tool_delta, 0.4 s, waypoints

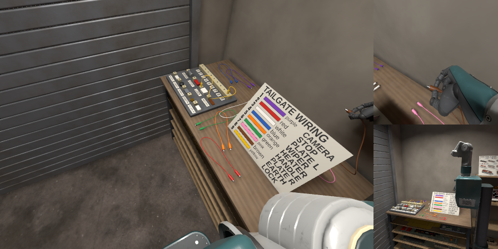R 656 486 430, -30 86 41, 81 0 59, 1, tips 18 34 106, 20 56 109, 6 46 63, -10 43 56, -22 42 50. Base. Head -25 52. Camera 1593, 0 79 62, 100 1 0

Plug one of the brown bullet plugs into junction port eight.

R547501424504463489499t502511495i501488492m500500500r500500500l501500500 B500500500 E500500
